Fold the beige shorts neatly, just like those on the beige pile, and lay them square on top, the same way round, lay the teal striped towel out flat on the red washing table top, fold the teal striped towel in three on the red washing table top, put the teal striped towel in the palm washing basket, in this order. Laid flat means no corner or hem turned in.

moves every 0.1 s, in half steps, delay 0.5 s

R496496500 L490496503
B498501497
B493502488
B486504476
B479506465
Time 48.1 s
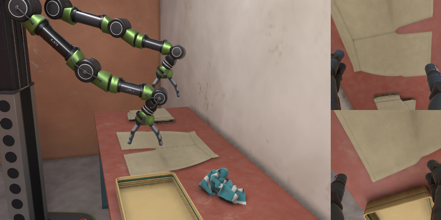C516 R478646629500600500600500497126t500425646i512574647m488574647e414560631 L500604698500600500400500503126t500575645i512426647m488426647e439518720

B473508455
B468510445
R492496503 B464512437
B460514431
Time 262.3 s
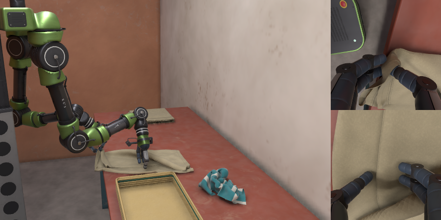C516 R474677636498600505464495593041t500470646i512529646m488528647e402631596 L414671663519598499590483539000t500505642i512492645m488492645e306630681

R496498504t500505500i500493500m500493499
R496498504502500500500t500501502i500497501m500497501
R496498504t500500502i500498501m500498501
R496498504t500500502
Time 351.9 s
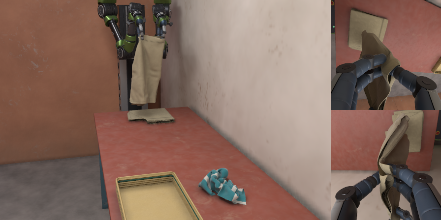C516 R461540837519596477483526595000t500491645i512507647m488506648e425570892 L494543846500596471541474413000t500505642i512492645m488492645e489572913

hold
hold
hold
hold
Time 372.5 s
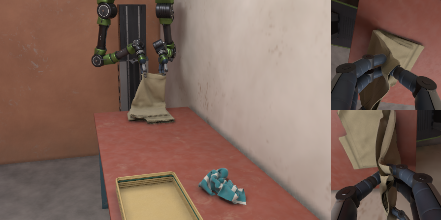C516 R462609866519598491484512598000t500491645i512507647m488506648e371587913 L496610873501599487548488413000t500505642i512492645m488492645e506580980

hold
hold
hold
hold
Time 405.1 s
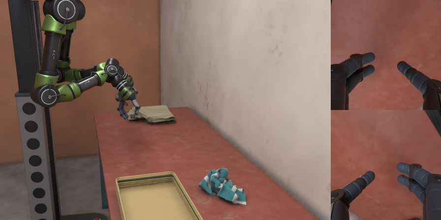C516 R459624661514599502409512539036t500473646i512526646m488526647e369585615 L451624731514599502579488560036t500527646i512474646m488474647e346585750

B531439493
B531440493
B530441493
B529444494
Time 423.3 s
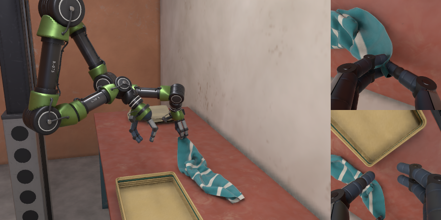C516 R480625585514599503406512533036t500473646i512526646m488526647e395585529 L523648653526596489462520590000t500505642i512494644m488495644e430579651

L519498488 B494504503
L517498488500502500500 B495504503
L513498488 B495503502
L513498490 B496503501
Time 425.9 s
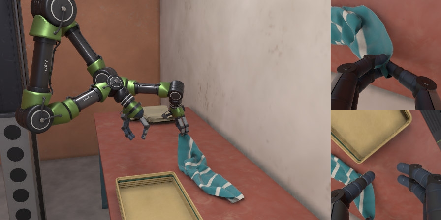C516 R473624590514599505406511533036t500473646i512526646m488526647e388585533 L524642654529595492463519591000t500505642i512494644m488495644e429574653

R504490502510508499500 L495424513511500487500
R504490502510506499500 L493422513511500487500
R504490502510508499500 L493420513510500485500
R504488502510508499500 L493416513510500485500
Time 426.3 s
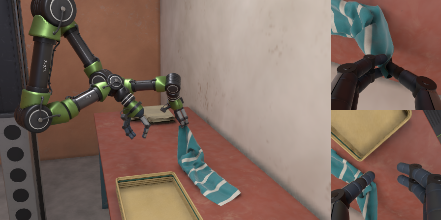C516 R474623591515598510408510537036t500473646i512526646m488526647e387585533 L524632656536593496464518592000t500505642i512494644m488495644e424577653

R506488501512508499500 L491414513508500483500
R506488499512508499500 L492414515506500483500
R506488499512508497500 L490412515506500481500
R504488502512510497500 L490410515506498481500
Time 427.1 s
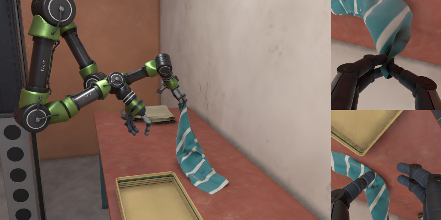C516 R476619591517596521412505547036t500473646i512526646m488526647e385585535 L523601661553584506468514594000t500505642i512494644m488495644e417581653

R504488502512508499500 L485408512506498481500
R506488499512510499500 L485410512504498481500
R506488499512510499500 L487410512504498481500
R506488501510508499500 L489412511504498483500
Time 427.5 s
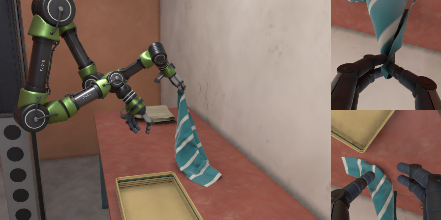C516 R478617591520594526415503552036t500473646i512526646m488526647e385585535 L521587663562578509469514594000t500505642i512494645m488495644e417581653

R504490502510508497500 L489412511504498483500
R504490502510508497500 L489414509504498483500
R504490500510508499500 L489418509504498485500
R504488502512508499500 L489418509504498485500
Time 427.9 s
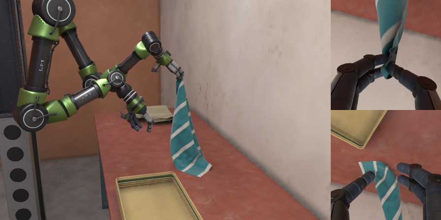C516 R479615592522592533418499557036t500473646i512526646m488526647e383585536 L519569666571569512469515594000t500505642i512494645m488495644e418580653

R504488502510508499500 L491422507504498485500
R504490502510508499500 L491424507504500485500
R504490500510506499500 L491428505503500488500
R504492500510506499500 L491432507503498488500
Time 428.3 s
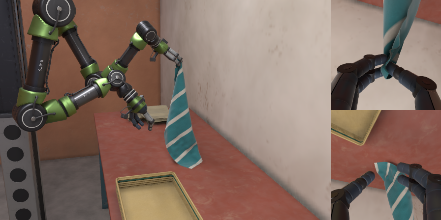C516 R481613592525590537421497561036t500473646i512526646m488526647e383584536 L518555668577562514470516594000t500505642i512494645m488495644e421579652

R504492502508506499500 L491436507503498490500
R502492502506506499500 L493442505503498490500
R502492502506506497500 L492446503503500490500
R502494500506506497500 L494450503503500490500
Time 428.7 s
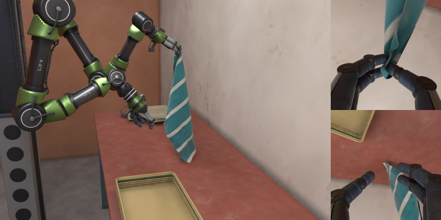C516 R482611592527586542424492565036t500473646i512526646m488526647e382584537 L516539669582554516471516594000t500505642i512494645m488495644e427576651

R502494500506504499500 L494456503503500492500
R500494500504504500500 L494462503501500494500
R500496500504502500500 L494474503
hold
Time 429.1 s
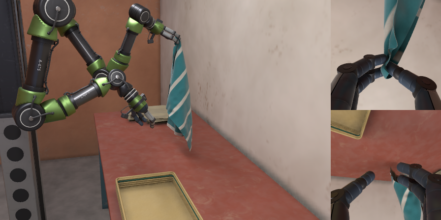C516 R483610592529584545426490567036t500473646i512526646m488526647e381584538 L515529670585549518471516594000t500505642i512494645m488495644e431573650

hold
hold
hold
hold
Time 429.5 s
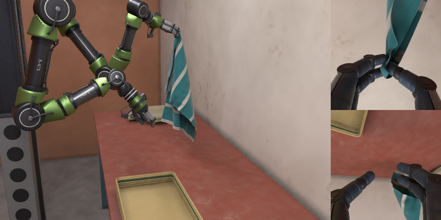C516 R484609592531582547428488569036t500473646i512526646m488526647e381584538 L515520670588544519472516595000t500505642i512494645m488495644e435570650

R496498502
hold
hold
hold
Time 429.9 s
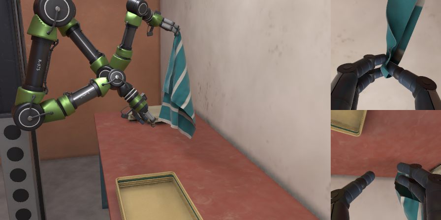C516 R484609592531582548428487569036t500473646i512526646m488526647e381584538 L515519671588544519472516595000t500505642i512494645m488495644e435570650

hold
hold
hold
hold
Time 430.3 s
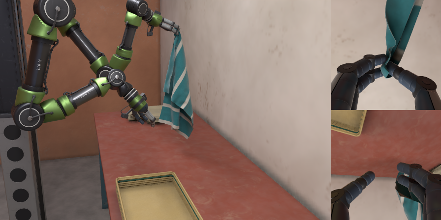C516 R484609593531582548428487569036t500473646i512526646m488526647e381584538 L515519671588544519472516595000t500505642i512494645m488495644e435570650

hold
hold
hold
hold
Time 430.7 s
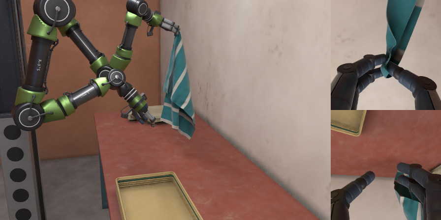C516 R484609593531582548428487569036t500473646i512526646m488526647e381584538 L515519671588544519472516595000t500505642i512494645m488495644e435570650

hold
hold
hold
hold
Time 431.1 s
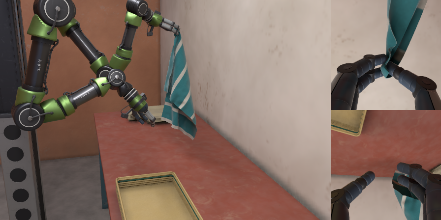C516 R484609593531582548428487569036t500473646i512526646m488526647e381584538 L515519671588544519472516595000t500505642i512494645m488495644e435570650

hold
hold
hold
hold
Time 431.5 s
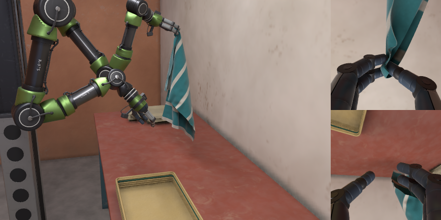C516 R484609593531582548428487569036t500473646i512526646m488526647e381584538 L515519671588544519472516595000t500505642i512494645m488495644e435570650

hold
hold
hold
hold
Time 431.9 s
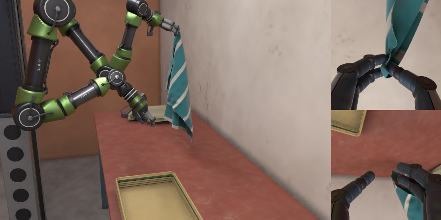C516 R484609593531582548428487569036t500473646i512526646m488526647e381584538 L515519671588544519472516595000t500505642i512494645m488495644e435570650

hold
hold
hold
hold
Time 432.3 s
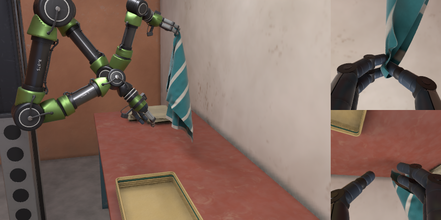C516 R484609593531582548428487569036t500473646i512526646m488526647e381584538 L515519671588544519472516595000t500505642i512494645m488495644e435570650

hold
hold
hold
hold
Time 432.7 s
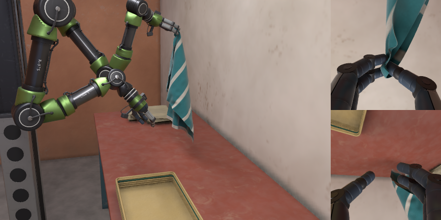C516 R484609593531582548428487569036t500473646i512526646m488526647e381584538 L515519671588544519472516595000t500505642i512494645m488495644e435570650

hold
hold
hold
hold
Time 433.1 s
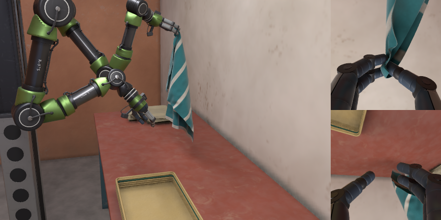C516 R484609593531582548428487569036t500473646i512526646m488526647e381584538 L515519671588544519472516595000t500505642i512494645m488495644e435570650

hold
hold
R495500507502500496500t500499499i500501500m500501499
R494502515505500493500t500496499i500504500m500503499
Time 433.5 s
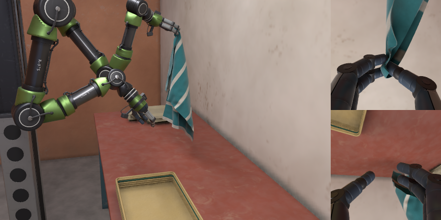C516 R484609593531582548428487569036t500473646i512526646m488526647e381584538 L515519671588544519472516595000t500505642i512494645m488495644e435570650

R495506523509498489500t500496500m500503500
R495506527511498487500t500496500i500504500m500504500
R493508531512498485500
R492506535514500482500t500497500i500503500m500504500
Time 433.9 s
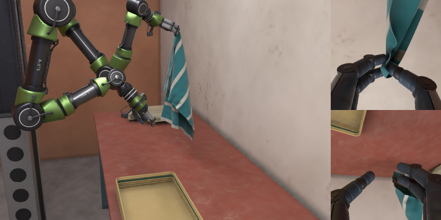C516 R484609593531582548428487569036t500473646i512526646m488526647e381584537 L515519671588544519472516595000t500505642i512494645m488495644e435570650

R492508537516500482500
R493510541518498480500t500497500i500503500m500503500
R493510543518498478500
R491512543520498478500t500497500i500503500m500503500
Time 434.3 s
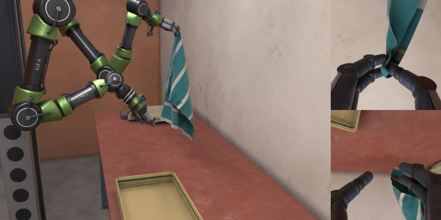C516 R483610596535578552427489568043t500470645i512530647m488529646e379583535 L515519671588544519472516595000t500505642i512494645m488495644e435570650

R491510545520498478500
R491510547520498478500t500496500i500504500m500504500
R491512547520498478500t500497500i500503500
R493512547520496478500t500496500i500504500m500504500
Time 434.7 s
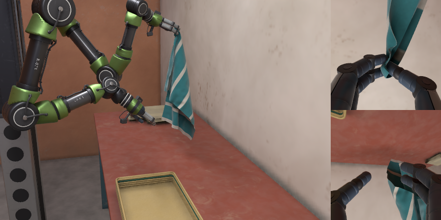C516 R483611604544567560425491566049t500466645i512533646m488533646e378581528 L515519671588544519472516595000t500505642i512494645m488495644e435570650

R493512545518498478500t500498500
R493510543518498480500t500497500i500503500m500503500
R493508541518498480500
R492508539516498482500t500497500i500503500m500503500
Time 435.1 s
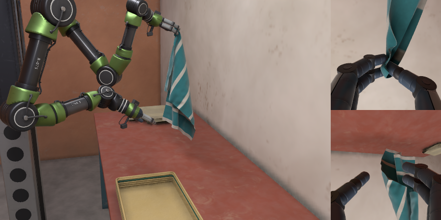C516 R482613612552553567424493564055t500463645i512535646m488536646e381580523 L515519671588544519472516595000t500505642i512494645m488495644e435570650

R494508535514498482500
R494508533512498485500t500497500i500503500m500503500
R495506529511498487500
R495504523509498489500i500502500
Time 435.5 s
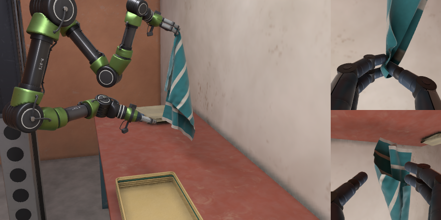C516 R481615619557540572422496563061t500461645i512538646m488538646e384581522 L515519671588544519472516595000t500505642i512494645m488495644e435570650

R496502515
R497500506504500498500
hold
hold
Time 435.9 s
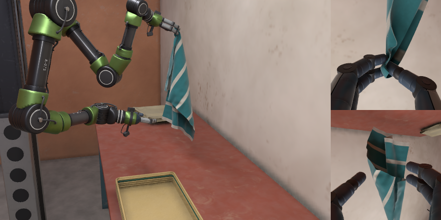C516 R480616627560525576421499562067t500457645i512541646m488541646e390583524 L515519671588544519472516595000t500505642i512494645m488495644e435570650

hold
hold
hold
hold
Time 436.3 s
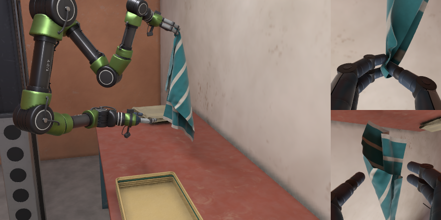C516 R480617629560520577421500561069t500456645i512542646m488542646e391583524 L515519671588544519472516595000t500505642i512494645m488495644e435570650

hold
hold
hold
R500492502502500498500
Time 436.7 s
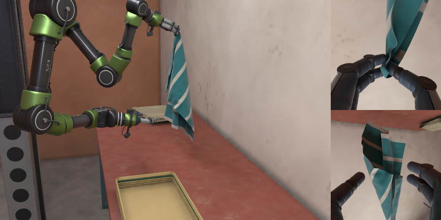C516 R480617629560520577421500561069t500456645i512543646m488542646e391583524 L515519671588544519472516595000t500505642i512494645m488495644e435570650

R503484506
R505478509504500496500
R505474509504500496500
R507470511506500495500
R508464513507500495500
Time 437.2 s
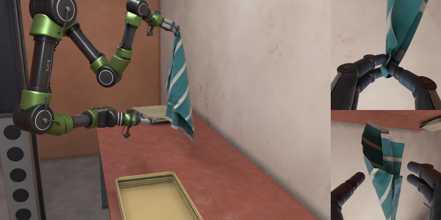C516 R480617629560520577421500561069t500456645i512543646m488542646e391583524 L515519671588544519472516595000t500505642i512494645m488495644e435570650

R510462513507500495500
R510462513507500495500
R510462513507500493500
R510462515507500493500
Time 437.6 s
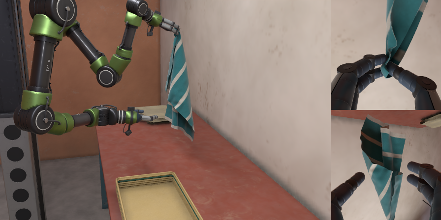C516 R482612631561516578421500561069t500456645i512543646m488542646e392584525 L515519671588544519472516595000t500505642i512494645m488495644e435570650

R508466513506500495500
R507468511506500495500
R505474509
R505478507504500496500
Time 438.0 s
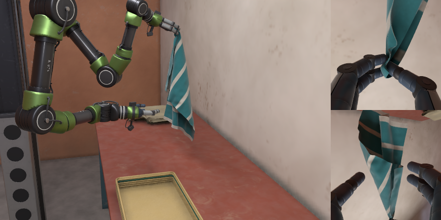C516 R484606633561512578421500561069t500456645i512543646m488542646e392584527 L515519671588544519472516595000t500505642i512494645m488495644e435570650

hold
R500492502
hold
hold
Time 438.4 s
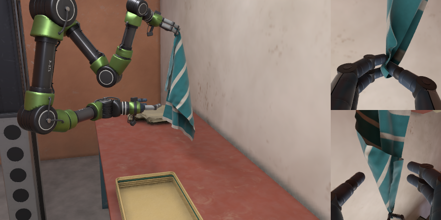C516 R485600635561507579421500561069t500456645i512543646m488542646e393585529 L515519671588544519472516595000t500505642i512494645m488495644e435570650

hold
hold
hold
R501498506500496500500t500502500i500498500m500498500
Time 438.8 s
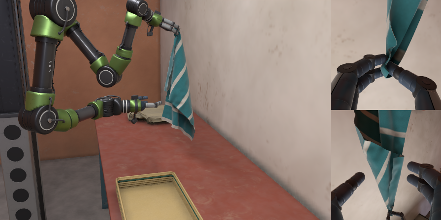C516 R486598636561505579421500561069t500456645i512543646m488542646e393585530 L515519671588544519472516595000t500505642i512494645m488495644e435570650

R503496510502492500500t500507500i500495500m500495500
R508494515502490500500t500503500i500498500m500498500
R510494519502486500500t500510499i500492500m500492500
R513494523502484500500t500502500i500497500m500497500
R515492524502482500500t500505500i500496500m500496500
R517490526502480498500t500512498i500490499m500491499
R517490528502480498500t500502500i500498500m500498500
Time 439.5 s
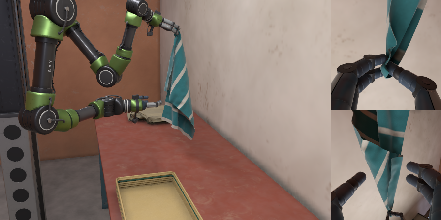C516 R487598637559505581419500559063t500460645i512540646m488540646e393585530 L515519671588544519472516595000t500505642i512494645m488495644e435570650

R518490530502478498500t500509498i500492499m500492499
R518490530502478500500t500500501i500499500m500499500
R519492530502478500500t500505500i500496500m500496500
R519490530502478500500t500499501i500499500m500500501
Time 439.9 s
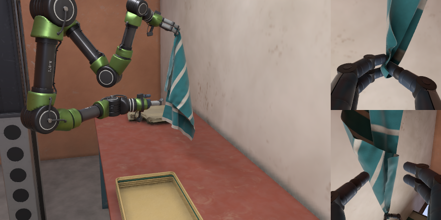C516 R490596642549503587413499549051t500467645i512535646m488535646e393586535 L515519671588544519472516595000t500505642i512494645m488495644e435570650

R517492528500480500500t500506499i500494499m500494499
R515492526500480500500t500499501i500500501m500500501
R513494523500484500500t500505499i500496500m500496499
R510492519502486498500t500498501i500499501m500499501
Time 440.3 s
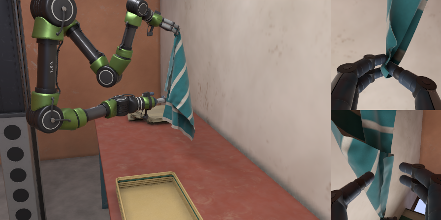C516 R493595647538502592408500538040t500472644i512530646m488530646e395587539 L515519671588544519472516595000t500505642i512494645m488495644e435570650

R508492515502490498500t500502500i500498500m500498500
R505492511502492498500t500509498i500493499m500493499
Rt500501500i500498500m500499500
Rt500508498i500492498m500493498
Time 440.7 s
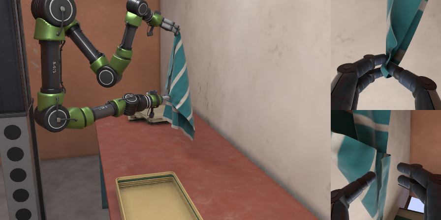C516 R497594653525501597403499525035t500475645i512527646m488527646e400589546 L515519671588544519472516595000t500505642i512494645m488495644e435570649

R498498500t500496502i500501501m500501501
hold
Rt500495502m500502501
hold
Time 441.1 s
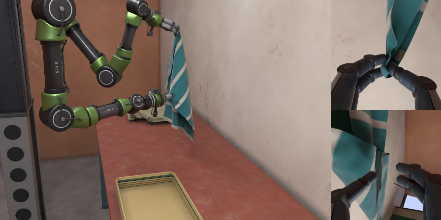C516 R498593655521500598402500521027t500479644i512523646m488523646e402589548 L515519671588544519472516595000t500505642i512494645m488495644e435570649

hold
hold
R496496504498500500500
R497494508496500500500
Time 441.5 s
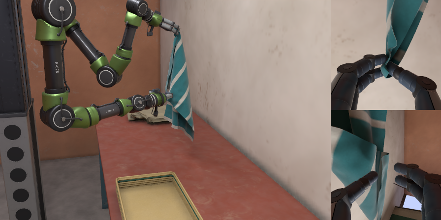C516 R498592655520500598402500520028t500478645i512522647m488523646e403589549 L515519671588544519472516595000t500505642i512494645m488495644e435570649

R498492514494500501500
R500494516492500501500
R500494520490498501500
R500492522488498503500
R499492524486498504500
R499492526486498504500
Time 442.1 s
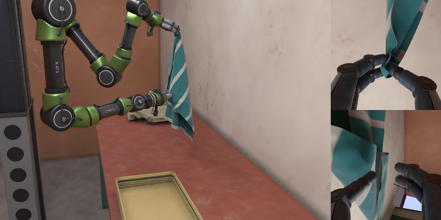C516 R498592656520501598402500520029t500476646i512523647m488523646e403589549 L515519671588544519472516595000t500505642i512494645m488495644e435570649

R499494526486498502500
R499494528488498501500
R499496528488498501500
R499496528490498503500
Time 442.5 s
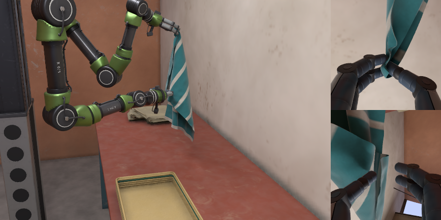C516 R499591659520507598402500520029t500476646i512523647m488523646e405589551 L515519671588544519472516595000t500505642i512494645m488495644e435570649

R501498526492500503500
R501500526492500501500
R501500524494500501500
R498500522494500501500
